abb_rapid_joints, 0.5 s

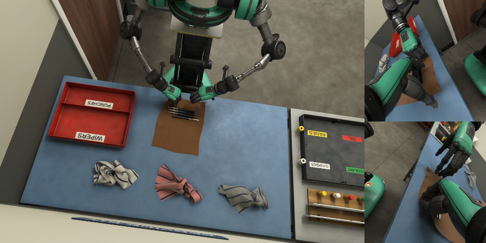R joints 15 29 -30 106 60 -74 -50, 383 -66 844, 1 3 -100, 14 99 3, 0, tips 16 46 122, 23 55 126, 4 53 124, -13 49 122, -28 51 109. L joints 26 44 -40 112 74 -69 -43, 382 88 894, 1 -2 -100, -10 100 -2, 96, tips 15 12 123, 21 -105 124, 4 -105 125, -13 -105 122, -28 -103 103. Torso joints 330. Base. Camera 997 -25 2083, -36 2 -93, -13 99 7
T_ROB_R: MoveAbsJ [14.5,28.6,-29.8,106.0,60.2,-74.2,-49.6], vmax, fine, tool0;
T_ROB_R: g_MoveTo 0.0;
T_ROB_R: Set_thumb [16.4,46.3,121.5];
T_ROB_R: Set_index [22.5,55.0,125.6];
T_ROB_R: Set_middle [4.1,52.7,124.3];
T_ROB_R: Set_ring [-12.6,48.7,121.6];
T_ROB_R: Set_little [-27.5,50.7,109.5];
T_ROB_L: MoveAbsJ [26.5,44.1,-40.4,111.9,73.7,-69.0,-43.1], vmax, fine, tool0;
T_ROB_L: g_MoveTo 96.0;
T_ROB_L: Set_thumb [14.5,11.7,123.1];
T_ROB_L: Set_index [20.8,-105.1,124.4];
T_ROB_L: Set_middle [4.4,-105.3,125.0];
T_ROB_L: Set_ring [-12.6,-105.3,121.8];
T_ROB_L: Set_little [-28.0,-102.8,102.9];
Set_torso [330.3];
Set_base [0.0,0.0,0.0];

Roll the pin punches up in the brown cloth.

T_ROB_R: MoveAbsJ [14.5,28.6,-29.8,106.0,60.2,-74.2,-49.5], vmax, fine, tool0;
T_ROB_R: Set_thumb [19.0,67.6,110.1];
T_ROB_R: Set_index [20.2,39.0,118.7];
T_ROB_R: Set_middle [4.7,46.2,121.1];
T_ROB_R: Set_ring [-12.6,48.5,121.5];
T_ROB_L: MoveAbsJ [26.3,42.0,-42.0,109.8,71.6,-67.6,-43.2], vmax, fine, tool0;
T_ROB_L: g_MoveTo 82.2;
T_ROB_L: Set_thumb [14.9,-2.7,126.2];
T_ROB_L: Set_index [20.6,-94.7,126.6];
T_ROB_L: Set_middle [4.5,-97.5,125.5];
T_ROB_L: Set_ring [-12.6,-94.0,121.8];
T_ROB_L: Set_little [-28.1,-95.8,106.4];
Set_base [0.0,0.1,0.0];
